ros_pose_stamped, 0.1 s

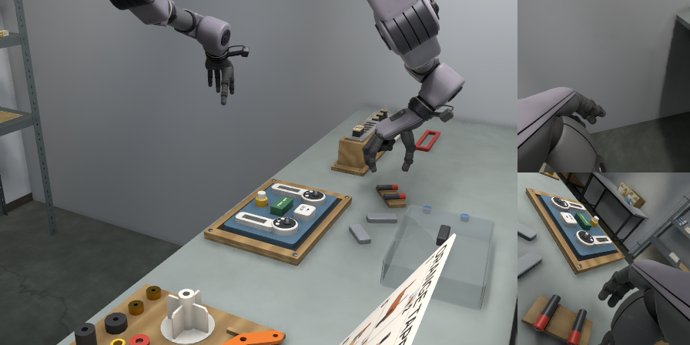R 288 -463 69, 0 1 -100, -6 100 1, 61, tips 15 9 124, 24 84 125, 5 84 125, -11 41 66, -27 38 59. L 622 -33 134, 0 0 -100, -100 0 0, 96, tips 15 12 123, 26 -105 124, 5 -106 125, -16 -106 122, -40 -102 103. Base. Camera -933 -231 569, 92 6 -40, 7 -100 1
right_pose: {position: {x: 0.2879, y: -0.4631, z: 0.0689}, orientation: {x: -0.032, y: 0.999, z: 0.004, w: 0.000}}
right_gripper: {position: 0.0607}
right_thumb: {thumb_x: 0.0150, thumb_y: 0.0087, thumb_z: 0.1243}
right_index: {index_x: 0.0239, index_y: 0.0843, index_z: 0.1252}
right_middle: {middle_x: 0.0050, middle_y: 0.0844, middle_z: 0.1255}
right_ring: {ring_x: -0.0114, ring_y: 0.0406, ring_z: 0.0655}
right_little: {little_x: -0.0271, little_y: 0.0379, little_z: 0.0594}
left_pose: {position: {x: 0.6220, y: -0.0330, z: 0.1339}, orientation: {x: -0.707, y: 0.707, z: 0.000, w: 0.000}}
left_gripper: {position: 0.0960}
left_thumb: {thumb_x: 0.0150, thumb_y: 0.0120, thumb_z: 0.1231}
left_index: {index_x: 0.0259, index_y: -0.1054, index_z: 0.1244}
left_middle: {middle_x: 0.0050, middle_y: -0.1062, middle_z: 0.1253}
left_ring: {ring_x: -0.0161, ring_y: -0.1063, ring_z: 0.1217}
left_little: {little_x: -0.0397, little_y: -0.1020, little_z: 0.1032}
base: {forward: 0.0000, left: 0.0000, turn_left: 0.000}

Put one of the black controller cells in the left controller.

right_pose: {position: {x: 0.2809, y: -0.4638, z: 0.0469}, orientation: {x: -0.032, y: 0.999, z: 0.000, w: 0.001}}
right_gripper: {position: 0.0608}
right_thumb: {thumb_x: 0.0152, thumb_y: 0.0084, thumb_z: 0.1243}
right_index: {index_x: 0.0241, index_y: 0.0845, index_z: 0.1252}
right_middle: {middle_x: 0.0050, middle_y: 0.0846, middle_z: 0.1255}
right_ring: {ring_x: -0.0116, ring_y: 0.0406, ring_z: 0.0656}
right_little: {little_x: -0.0274, little_y: 0.0379, little_z: 0.0595}
left_pose: {position: {x: 0.6218, y: -0.0328, z: 0.1339}, orientation: {x: -0.707, y: 0.707, z: 0.000, w: 0.000}}
base: {forward: 0.0000, left: 0.0003, turn_left: 0.000}
